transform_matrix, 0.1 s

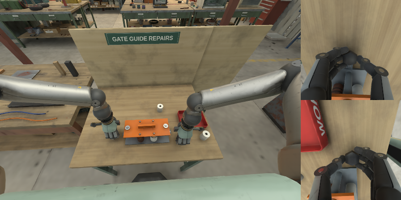R 365 -197 882, 0 0 -100, -100 0 0, 32, tips 0 -22 145, 23 17 145, 0 27 147, -23 18 145. L 420 199 880, 0 1 -100, 100 -1 0, 32, tips 0 23 144, 23 -15 145, 0 -26 148, -23 -16 145. Base. Camera 132 -5 1523, 64 -4 -77, -6 -100 0
right matrix: -0.004 -1.000 0.001 0.365 -1.000 0.004 0.003 -0.197 -0.003 -0.001 -1.000 0.882; gripper: 0.032; thumb: 0.000 -0.022 0.145; index: 0.023 0.017 0.145; middle: 0.000 0.027 0.147; ring: -0.023 0.018 0.145
left matrix: 0.009 1.000 0.000 0.420 1.000 -0.009 0.012 0.199 0.012 0.000 -1.000 0.880; gripper: 0.032; thumb: 0.000 0.023 0.144; index: 0.023 -0.015 0.145; middle: 0.000 -0.026 0.148; ring: -0.023 -0.016 0.145
base: 0.000 0.000 0.000

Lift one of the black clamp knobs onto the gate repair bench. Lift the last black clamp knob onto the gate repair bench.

right matrix: -0.003 -1.000 0.001 0.365 -1.000 0.003 0.004 -0.197 -0.004 -0.001 -1.000 0.873; gripper: 0.017; thumb: 0.000 -0.014 0.142; index: 0.023 0.018 0.145; middle: 0.000 0.014 0.144; ring: -0.023 0.016 0.144
left matrix: 0.009 1.000 -0.001 0.420 1.000 -0.009 0.012 0.199 0.012 -0.001 -1.000 0.871; gripper: 0.017; thumb: 0.000 0.015 0.142; middle: 0.000 -0.014 0.145; ring: -0.023 -0.015 0.145
